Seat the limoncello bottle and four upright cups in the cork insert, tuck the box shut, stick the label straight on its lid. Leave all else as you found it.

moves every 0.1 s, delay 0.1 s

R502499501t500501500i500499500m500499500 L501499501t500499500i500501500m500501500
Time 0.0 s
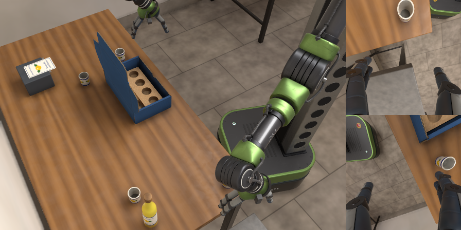C553 R476741547500600500402500480126t500425646i512574647m488574647e539655558 L557741352500600500598500520126t500575645i512426647m488426647e591663414

R499498503500502501500t500509500i500491500m500491500 L499500503501498502500t500491500i500509500m500509500
R495497506499506503500t500512500i500488500m500488500 L496501506502496505500t500488500i500512500m500512500
R489496511498512506500t500511500i500489500m500489500 L491503511505492510500t500489500i500511500m500511500
R483494516497519508500t500510499i500490499m500490499 L485505517507488515500t500489500i500511500m500511500
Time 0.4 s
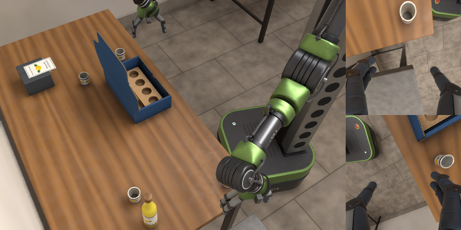C553 R474741548497600500401497486108t500436646i512562647m488562647e539655559 L555742353495600502597504524109t500564646i512437647m488437647e592663414

R476490524495525510500t500511500i500489500m500489500 L479506523510484521500t500489500i500511500m500511500
R469485531494531513500t500511500i500489500m500489500 L474507529512480527500t500489500i500511500m500511500
R463479539493536515500t500512500i500488500m500488500 L472507533514477532500t500489500i500511500m500511500
R459472545492539516500t500511500i500489500m500489500 L472507537515476536500t500489500i500511500m500511500
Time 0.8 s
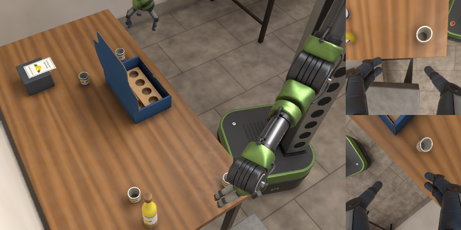C553 R463736557483598497403484520083t500449646i512549647m488549647e540657567 L546745362466593510585526546084t500551646i512450647m488450647e598668418

R461468546490540516500t500511500i500490500m500490500 L473506541514475539500t500497500i500503500m500503500
R466469544489538515500i500495500m500495500 L475504544513475541500t500487499i500510500m500510500
R474473537489534512500t500503500i500497500m500497500 L478501546512475541500t500497500i500502500m500502500
R481476530490529510500t500507499i500494499m500494499 L480496546511477539500t500487498i500510499m500510499
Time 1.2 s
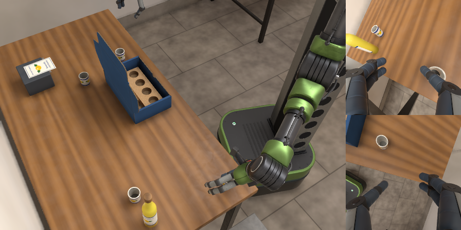C553 R450726572465594498426474563064t500459646i512541647m488541647e542659576 L536746376426567507550548572064t500540646i512459647m488459647e610677432

R487481522492522507500t500515497i500487498m500487498 L485494541509478535500t500503500i500499500m500499500
R492486515494516505500t500499500i500499500m500499500 L490493534508481530500
R496491509496510503500t500495501 L495494525506484523500i500496500m500496500
Ri500506501m500506501 L498496517504488517500
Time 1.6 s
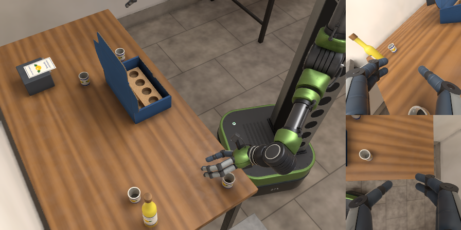C553 R446721578459591498444476579055t500463645i512536646m488536646e545661579 L531744388407536492513552584066t500542646i512459647m488459647e620682447

L500497511503492510500
hold
hold
L501500500500500501500
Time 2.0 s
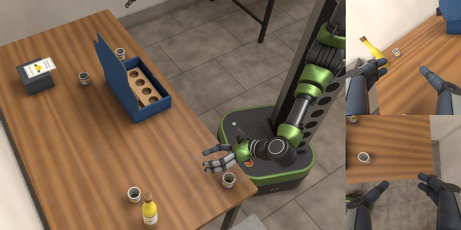C553 R446720579458591499445476580061t500460646i512538647m488538647e545661579 L530743391405528486503551586068t500543646i512458647m488458647e622683452

L501500500
hold
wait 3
R502499501 L502498500
hold
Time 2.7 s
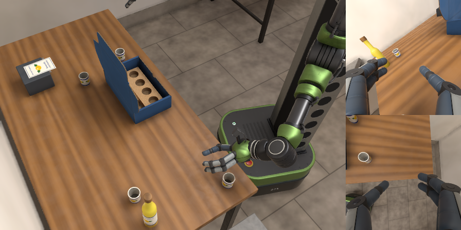C553 R446720579458591499445476580061t500460646i512539647m488538647e545661579 L530743391405528487503551586068t500543646i512458647m488458647e622683451

hold
hold
hold
B505499504
B514497511
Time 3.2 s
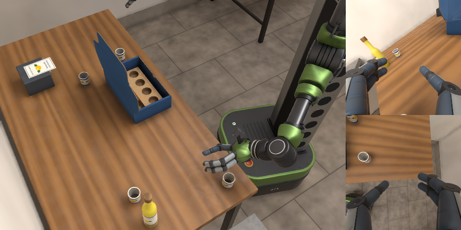C553 R445720578458591498445476580061t500460646i512539647m488539647e544661579 L531743390405528486502551586068t500543646i512458647m488458647e622683451

B523495519
B531494525
B539493530
B545492535
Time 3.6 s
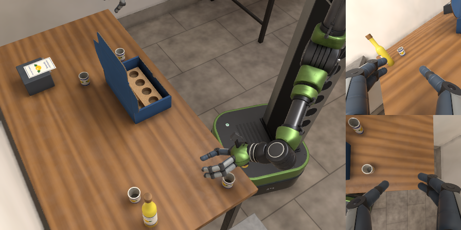C553 R429720564458591495439476576061t500460646i512539647m488539647e527661572 L527743383406528479496551586068t500543646i512458647m488458647e613683450

B549492539
B552491542
B554491543
B553491542
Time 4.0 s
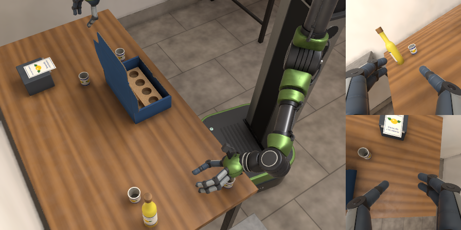C553 R401720537459591490430476568061t500460646i512539647m488539647e499661557 L522743369409528468486551585068t500543646i512458647m488458647e600683447

B551491540
B548492538
B543493535
B536493529
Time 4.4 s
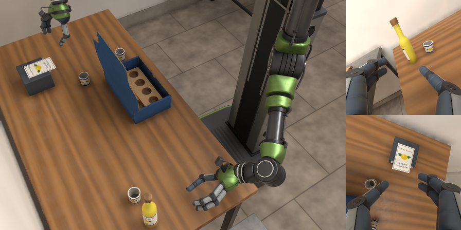C553 R379721508461591486423476559061t500460646i512539647m488539647e474661540 L519743356414528458476551583068t500543646i512458647m488458647e587683442

B528494523
B520496516
B511498509
R503497501
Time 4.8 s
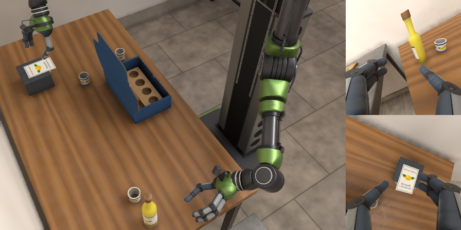C553 R371721495462591484420476555061t500460646i512539647m488539647e464661531 L518743349416528453472551581068t500543646i512458647m488458647e582683440

hold
hold
hold
hold
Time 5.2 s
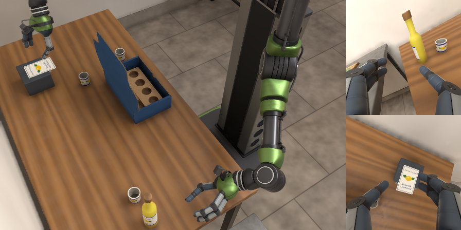C553 R372720495461591483420476555061t500460646i512539647m488539647e464661531 L519743350416528453471551581068t500543646i512458647m488458647e582683440

R505504500500503498500 L494500502502497502500
R512508501500507495500 L490500506505494504500
R523514503500512492500 L483499511509489508500
R531520503500517489500 L477498516514486511500
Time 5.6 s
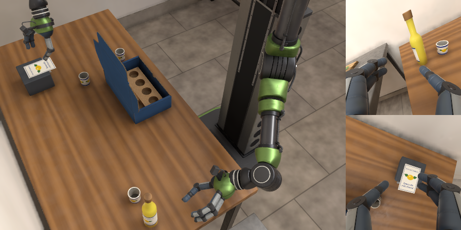C553 R375723495465593486423480560061t500460646i512539647m488539647e466663531 L515743351418527449465546582068t500543646i512458647m488458647e582683442

R541527504500522485500 L469498519518483513500
R548533504501527482500 L465498521522481514500
R553536504501529481500 L466498520522482514500
R553536504501529482500 L472498518521485513500
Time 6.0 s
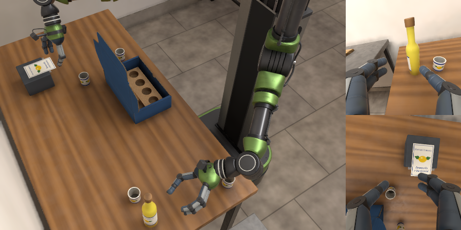C553 R390733497480598495441492581061t500460646i512539647m488539647e475669532 L504742357426528439442519579068t500543646i512458647m488458647e583684449

R549531504501526484500 L480497514516489510500
R541525504501522487500 L487498510512492507500
R531518503501516490500 L493498506
R522512502500511493500 L497499503
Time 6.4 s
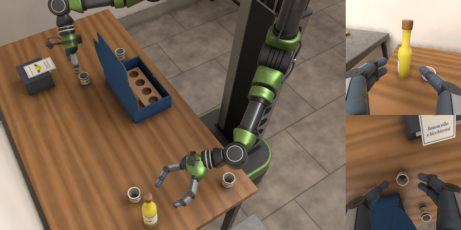C553 R405743498497600500465499594061t500460646i512539647m488539647e484674534 L498742361430531436433501574068t500543646i512458647m488458647e584684451

R512506501500506496500 L499500501501500501500
hold
R502500501
hold
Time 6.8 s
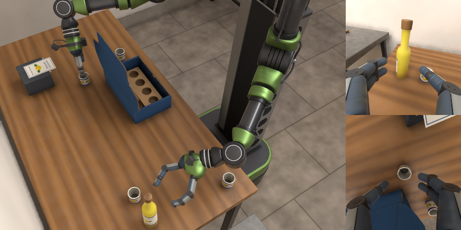C553 R408745498500600500470500595061t500460646i512539647m488539647e486675534 L498742361430531436433500574068t500543646i512458647m488458647e584684451

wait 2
R500510501 L496501496
R500520501 L490504490
R500529500 L484507485499500500500
R500531500 L481509483
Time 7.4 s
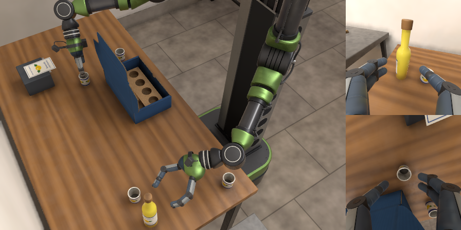C553 R408749499500600500470500595061t500460646i512539647m488539647e484674534 L496743359430531436432500574068t500543646i512458647m488458647e581684447

R501530500 L481509482
R501525501499500501500 L482508483
R501516501 L484506485
L487504488
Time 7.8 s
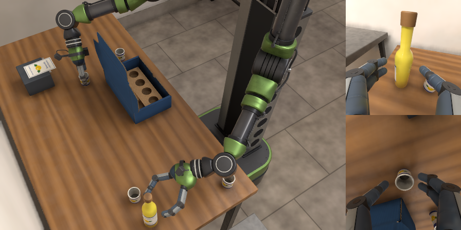C553 R408759498500600500470500595061t500460646i512539647m488539647e481673534 L489746352430530436432500574068t500543646i512458647m488458647e576683438

L492502493
L497501497
hold
hold
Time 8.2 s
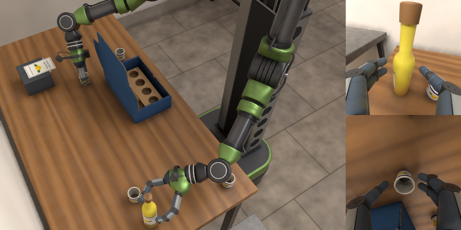C553 R408760498500600499470501595061t500460646i512539647m488539647e481673534 L486747350430531436433500574068t500543646i512458647m488458647e574682435

hold
Rt500508500i500492500m500492500 Lt500492500i500508500m500508500
Rt500512500i500488500m500488500 Lt500488500i500512500m500512500
Rt500512500i500488500m500488500 Lt500488500i500512500m500512500
Rt500513500i500488500m500488500 Lt500488500i500512500m500512500
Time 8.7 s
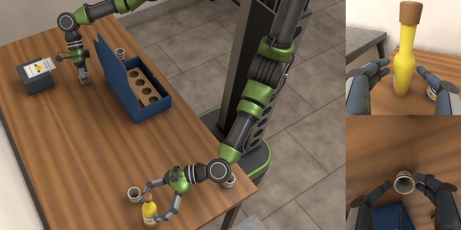C553 R408760498500600499470501595042t500470646i512529647m488529647e481673534 L486747350430531436433500574049t500533646i512467647m488467647e574682435

Rt500503500i500499500m500499500 Lt500488500i500512500m500512500
Rt500506498i500496499m500496499 Lt500495500i500512500m500512500
Rt500514495i500490497m500490497 Lt500492497i500505498m500505498
Rt500521491i500483494m500483494 Lt500484494i500510496m500510496
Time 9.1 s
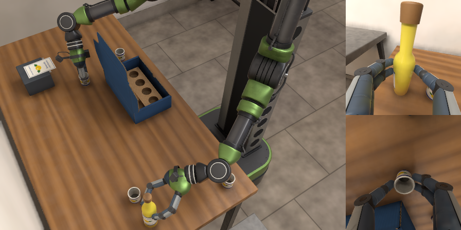C553 R408760499500600499470501595033t500475645i512526647m488526647e481673534 L486747350430531436432500574039t500530646i512474648m488474648e574682435

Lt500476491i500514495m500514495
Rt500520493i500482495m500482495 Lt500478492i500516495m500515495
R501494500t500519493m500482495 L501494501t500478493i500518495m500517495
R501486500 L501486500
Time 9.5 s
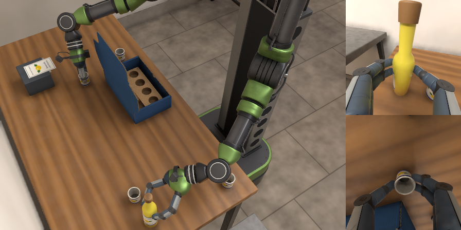C553 R408760498500600499470501595031t500477644i512525646m488525646e481673534 L486747350430531436432500574038t500527645i512472647m488473647e574682435

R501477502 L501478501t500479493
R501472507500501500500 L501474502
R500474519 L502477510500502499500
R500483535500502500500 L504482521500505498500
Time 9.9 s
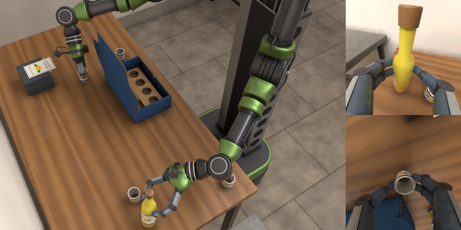C553 R408752500500600499470500595031t500477644i512525646m488525646e485675535 L486740351430531436433500574037t500527645i512472647m488473646e577683440

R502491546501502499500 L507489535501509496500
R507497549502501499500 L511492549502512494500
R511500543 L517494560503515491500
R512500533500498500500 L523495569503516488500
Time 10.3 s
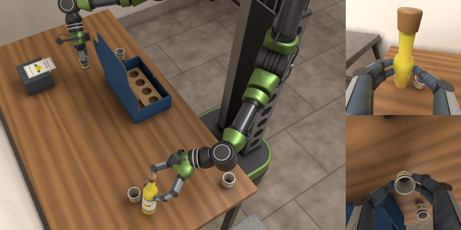C553 R409750516500600501472500596031t500477644i512525646m488525646e488677540 L489737366425538446443503582036t500526645i512472647m488475646e583684450

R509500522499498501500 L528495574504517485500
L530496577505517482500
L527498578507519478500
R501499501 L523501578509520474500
